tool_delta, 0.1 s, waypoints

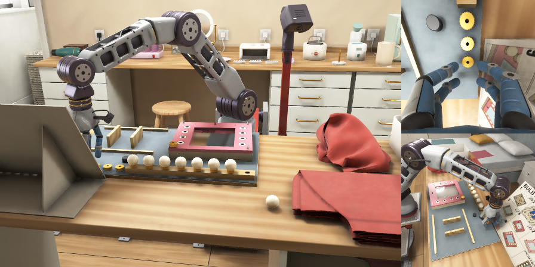R -332 465 999, 0 100 0, -15 0 -99, 33, tips 18 -24 146, 18 25 146, -18 24 147, -18 -24 146. Base. Camera 1314, -1 37 93, 100 2 0

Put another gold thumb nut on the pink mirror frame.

R500500502500500500499t500500500i500500500m500500500r500501500 B500500500
